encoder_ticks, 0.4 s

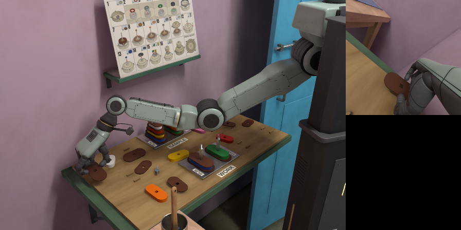R joints -76 52 53 19 -73 -43, 202 776 48, 10 5 -99, -44 90 0, 28, tips 21 24 131, 22 89 132, 8 52 84, -13 49 75. Torso joints 578. Base. Camera -810 751 777, 85 -24 -46, -28 -96 -2
1187,2645,2649,2269,1215,1563,28,21,24,131,22,89,132,8,52,84,-13,49,75,578,0,0,2048

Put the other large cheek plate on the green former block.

1151,2617,2737,2245,1165,1616,24,21,26,130,22,87,131,8,52,84,-13,49,75,578,0,0,2048
